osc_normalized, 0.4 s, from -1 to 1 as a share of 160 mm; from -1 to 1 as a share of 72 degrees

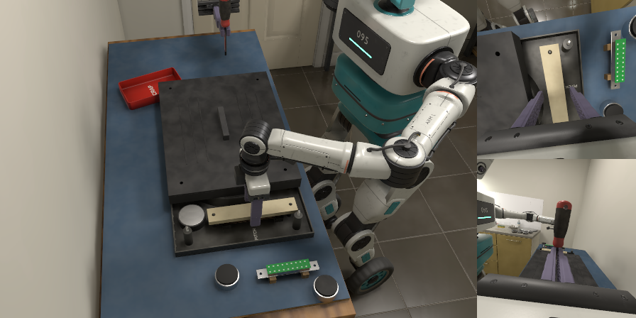R 420 -279 275, 27 96 -6, 96 -27 0, 5. L 562 194 64, 0 0 -100, 27 96 0, 68. Base. Camera 901 807 1020, -30 -61 -74, -90 43 1

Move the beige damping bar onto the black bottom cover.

[0.000, 0.000, 0.000, 0.000, 0.000, 0.000, 1.00, 0.001, 0.000, -0.008, 0.000, 0.000, 0.000, 0.53, 0.000, 0.000, 0.000]
